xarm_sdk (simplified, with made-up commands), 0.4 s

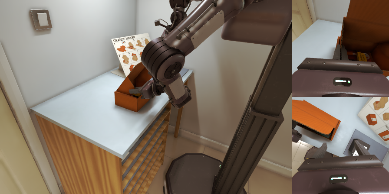R 440 -83 255, 41 2 -91, 50 -84 20, 91. L 474 152 112, 94 5 -35, 7 -100 5, 2. Base. Camera 81 774 513, 39 -77 -51, -88 -47 4
right.set_servo_cartesian([439.7, -83.1, 254.5, 167.5, -20.7, 35.1])
right.set_gripper_position(701)
left.set_servo_cartesian([474.0, 152.3, 112.0, 172.2, -69.5, 11.1])
left.set_gripper_position(16)
base.move(0.0, 0.0, 0.0)

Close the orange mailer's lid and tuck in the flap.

right.set_servo_cartesian([468.5, -50.0, 291.5, 165.4, -13.4, 63.0])
left.set_servo_cartesian([474.4, 152.0, 111.7, 171.8, -69.5, 11.5])
left.set_gripper_position(1)
base.move(0.0, 0.1, 0.0)
